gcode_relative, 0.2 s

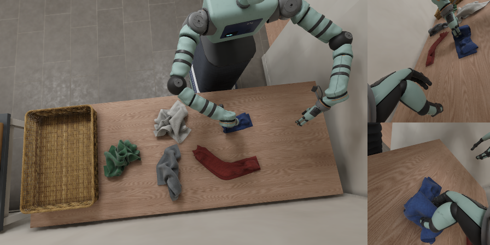R 538 -132 54, -5 -28 -96, 17 94 -28, 12, tips 14 30 103, 17 54 105, 4 55 104. L 608 226 150, 0 -1 -100, -64 77 0, 46, tips 13 -10 105, 18 -69 106, 3 -69 106. Base. Camera 700 -414 1186, -19 3 -98, 22 98 -1

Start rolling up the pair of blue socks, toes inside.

T1 G91 G1 X1.1 Y5.2 Z1.1 A-6.1 B1.1 C1.3 S0.0
T2 G91 G1 X0.0 Y0.0 Z0.0 A0.0 B0.0 C0.0 S45.8
